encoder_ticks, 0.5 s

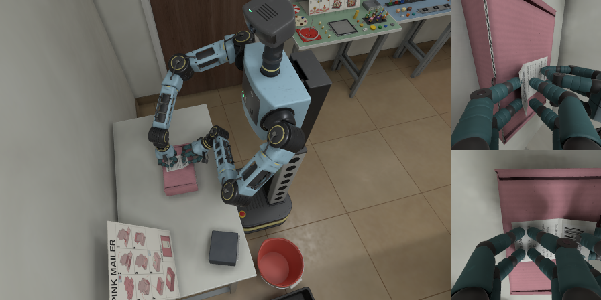R joints 78 9 -108 69 86 -67 -114, 491 -16 886, 0 0 -100, -100 6 0, 3, tips 19 -9 131, 19 10 131, -19 10 131, -19 -8 131. L joints 42 19 -96 109 -9 -88 -86, 407 -11 895, 74 -4 -67, 67 -4 74, 9, tips 18 12 131, 19 -13 131, -19 -12 131, -19 13 131. Torso joints 802. Base. Camera 375 667 2016, -12 -51 -85, -97 25 -1
2940,2151,817,2837,3024,1283,755,3,19,-9,131,19,10,131,-19,10,131,-19,-8,131,2521,2269,952,3286,1947,1049,1067,9,18,12,131,19,-13,131,-19,-12,131,-19,13,131,802,0,0,2048

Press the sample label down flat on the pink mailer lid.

2935,2148,816,2829,3025,1286,749,6,19,-12,132,19,10,131,-19,10,131,-19,-14,133,2521,2269,953,3287,1948,1048,1066,21,18,15,131,19,-21,131,-19,-16,131,-19,16,131,801,0,0,2048
